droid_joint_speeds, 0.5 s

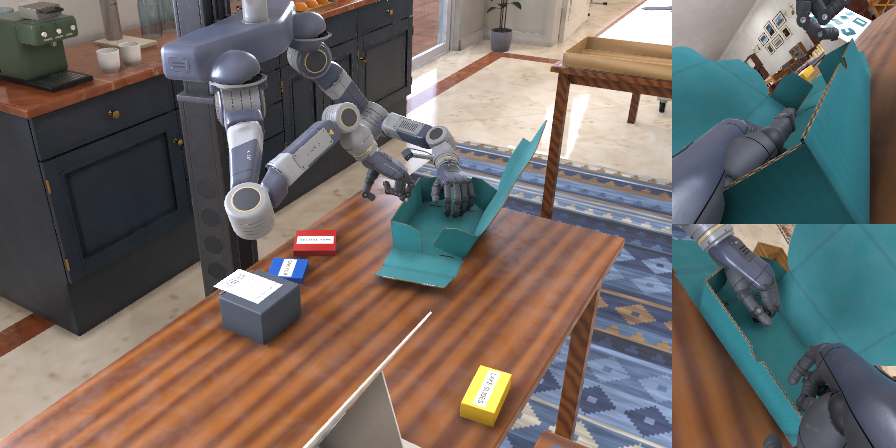R joints 57 63 -80 126 50 -86 37, 409 -141 856, -3 -2 -100, 93 37 -4, 36, tips 15 11 112, 15 82 113, 6 43 74, -9 40 66, -21 39 59. L joints 42 42 -76 80 93 -41 -55, 532 -3 765, 18 -48 -86, -40 76 -51, 0, tips 60 -93 84, 23 -58 116, 6 -65 122, -12 -57 116, -31 -56 103. Torso joints 460. Base. Camera 820 -1570 1596, -31 82 -48, 94 34 -3

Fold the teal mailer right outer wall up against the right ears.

[-0.68, 0.13, 0.14, -0.31, -0.18, -0.51, 0.91, 0.62, 0.000, 0.000, 0.000, 0.000, 0.000, 0.000, 0.000, 0.000, 0.000, 0.000, 0.000, 0.000, 0.000, 0.000, 0.000, 0.00, 0.00, 0.00, 0.00, 0.00, 0.00, 0.01, 1.00, 0.000, 0.000, 0.000, 0.000, 0.000, 0.000, 0.000, 0.000, 0.000, 0.000, 0.000, 0.000, 0.000, 0.000, 0.000, -0.001, 0.000, 0.000, 0.000]
